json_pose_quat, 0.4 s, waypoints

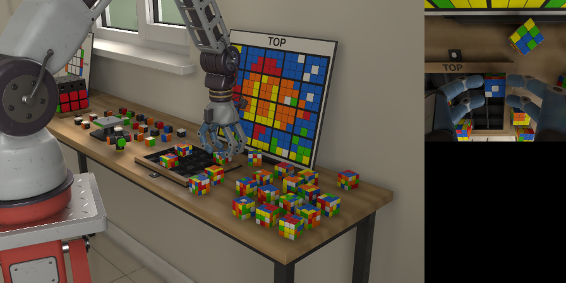R 546 -476 817, 0 -1 -100, -92 -39 0, 34, tips 18 -25 130, 18 25 131, -18 25 130, -18 -25 131. Base. Camera -568 -62 1286, 89 -31 -34, -34 -94 -2
{"arm": {"position": [0.546, -0.476, 0.817], "rotation": [0.002, 0.833, -0.554, 0.003], "gripper": 0.034, "thumb": [0.018, -0.025, 0.130], "index": [0.018, 0.025, 0.131], "middle": [-0.018, 0.025, 0.130], "ring": [-0.018, -0.025, 0.131]}, "base": [0.000, 0.000, 0.000]}

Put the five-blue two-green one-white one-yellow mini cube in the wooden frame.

{"arm": {"position": [0.512, -0.489, 0.839], "rotation": [0.001, 0.831, -0.556, 0.002], "middle": [-0.018, 0.024, 0.130], "ring": [-0.018, -0.026, 0.131]}}
